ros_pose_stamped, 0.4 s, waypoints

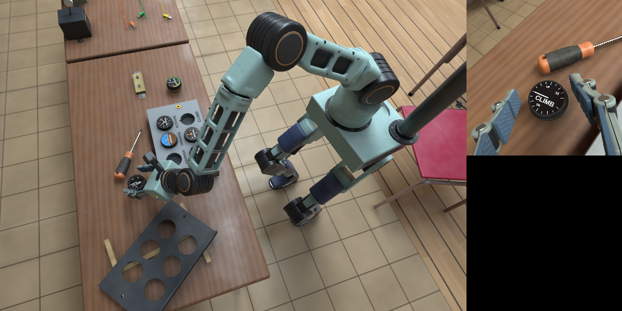R 706 -113 64, 50 -55 -67, -74 -67 0, 70. Base. Camera 630 289 874, -25 -39 -89, -89 45 6
pose: {position: {x: 0.7060, y: -0.1126, z: 0.0641}, orientation: {x: 0.836, y: -0.369, z: 0.372, w: 0.164}}
gripper: {position: 0.0704}
base: {forward: 0.0000, left: 0.0000, turn_left: 0.000}

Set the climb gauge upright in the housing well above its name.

pose: {position: {x: 0.7064, y: -0.1129, z: 0.0554}, orientation: {x: 0.836, y: -0.369, z: 0.372, w: 0.163}}
